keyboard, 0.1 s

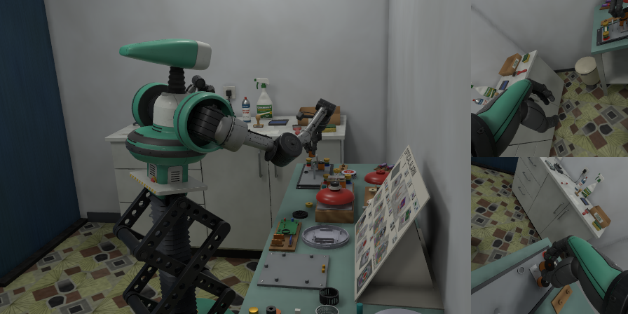R 280 550 1937, -1 100 -2, -28 2 96, 20, tips 15 30 124, 24 65 125, 6 66 125, -11 43 56, -22 42 51. L -83 456 2197, 0 100 1, -90 0 -43, 30, tips 15 -24 125, 24 -69 126, 6 -69 125, -10 -41 66, -21 -39 59. Base. Camera 648, -2 28 96, 100 7 0

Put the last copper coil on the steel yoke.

R> x15 thumb 1 -5 2 index -1 1 1 middle 0 1 1
